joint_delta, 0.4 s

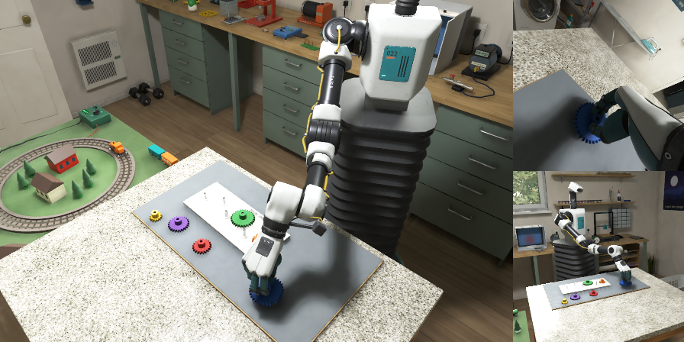R joints 48 0 48 -13 -60 20, 689 -258 60, 1 0 -100, 95 -30 1, 15, tips 15 31 124, 24 61 125, 6 62 125, -10 40 60, -21 40 55. Torso joints 426. Base. Camera 1241 -131 869, -76 -20 -62, -25 97 -2

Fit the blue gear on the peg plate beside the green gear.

R409533722512357516485t501512497i499494498m500494498r500500498l500501497 B500500500
